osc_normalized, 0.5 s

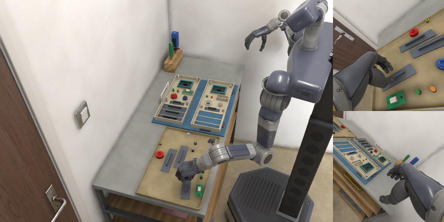R 353 -385 231, 11 22 -97, 84 50 21, 66, tips 14 6 125, 21 87 126, 4 87 125, -12 88 122, -28 89 109. L 329 524 59, 9 3 -100, -92 -39 -10, 14, tips 15 -33 124, 24 -61 125, 6 -61 126, -10 -40 66, -22 -39 60. Base. Camera -84 1281 1228, 41 -63 -66, -86 -51 -5

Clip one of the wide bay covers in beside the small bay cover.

[0.000, 0.000, 0.000, 0.000, 0.000, 0.000, -0.38, 0.000, 0.000, 0.000, 0.000, 0.000, 0.000, 0.000, 0.000, 0.000, 0.000, 0.000, 0.000, 0.000, 0.000, 0.000, -0.004, 0.020, -0.044, 0.001, 0.001, 0.015, 0.73, 0.000, 0.000, 0.000, 0.000, 0.000, 0.000, 0.000, 0.000, 0.000, 0.000, 0.000, 0.000, 0.000, 0.000, 0.000, 0.000, 0.000, 0.000]
